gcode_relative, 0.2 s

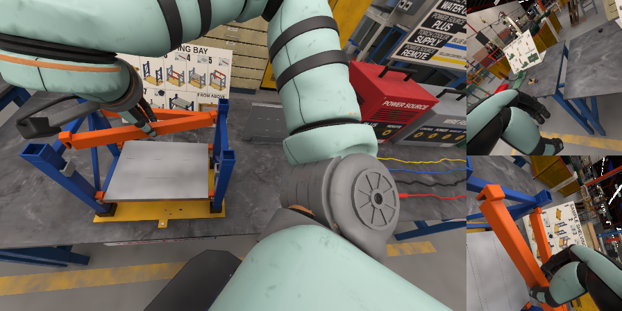R 415 -167 1015, -21 -25 -94, 90 -42 -9, 12, tips 13 27 104, 18 52 105, 4 52 105. L 440 406 1015, 0 -12 -99, -100 3 0, 34, tips 13 -16 104, 18 -62 105, 3 -63 105. Base. Head -49 45. Camera 160 -61 1277, 30 -54 -79, -74 -65 17

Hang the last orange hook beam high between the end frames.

T1 G91 G1 X-14.0 Y11.1 Z-1.7 A-0.1 B0.1 C-4.4 S0.0
T2 G91 G1 X0.0 Y0.0 Z0.0 A0.0 B0.0 C0.0 S33.4
